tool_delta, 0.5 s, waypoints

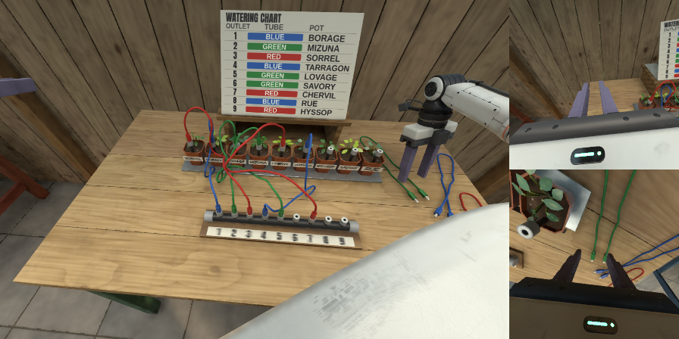R 490 508 417, 9 95 -30, 97 0 26, 62. L -466 206 398, -1 36 93, 100 0 1, 24. Base. Head -25 49. Camera 571, 0 76 65, 100 0 0

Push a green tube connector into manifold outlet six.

R478500543501500501465 L500500500 B500500500
